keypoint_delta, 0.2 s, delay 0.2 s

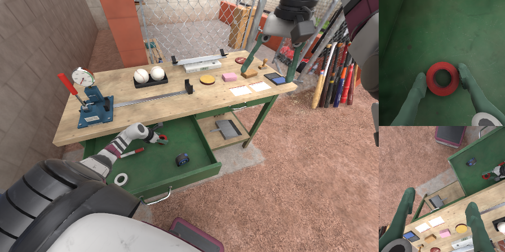R 208 190 352, 0 100 0, -90 0 45, 100. L -168 685 479, 39 84 38, 70 0 -72, 60. Camera 708, 0 76 64, 100 0 0

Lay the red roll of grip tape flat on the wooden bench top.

R500500500 L492468493496500505511500493
